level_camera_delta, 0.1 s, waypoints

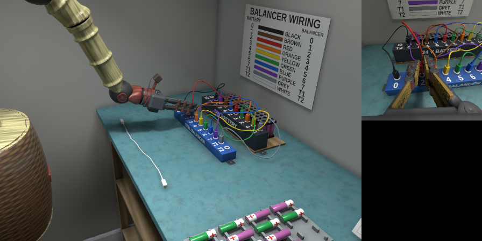R 35 493 1088, 89 35 31, 34 -2 -94, 11. Base. Camera 576, 0 45 89, 100 0 0

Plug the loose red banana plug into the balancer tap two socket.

R500498500500500500490 B500500500
